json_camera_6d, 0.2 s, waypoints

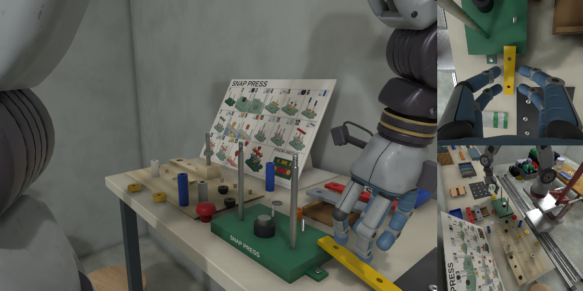R 199 127 428, -13 92 38, 80 -13 58, 29, tips 18 -23 146, 18 23 146, -18 23 146, -18 -23 146. Camera 1104, -2 -97 -22
{"arm": {"position": [0.199, 0.127, 0.428], "rotation": [-0.581, -0.383, 0.718, 0.803, -0.125, 0.583], "gripper": 0.029, "thumb": [0.018, -0.023, 0.146], "index": [0.018, 0.023, 0.146], "middle": [-0.018, 0.023, 0.146], "ring": [-0.018, -0.023, 0.146]}}

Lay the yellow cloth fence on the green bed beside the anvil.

{"arm": {"position": [0.195, 0.127, 0.429], "rotation": [-0.582, -0.381, 0.718, 0.805, -0.144, 0.575], "gripper": 0.029, "thumb": [0.018, -0.023, 0.146], "index": [0.018, 0.022, 0.146], "middle": [-0.018, 0.023, 0.146], "ring": [-0.018, -0.023, 0.146]}}
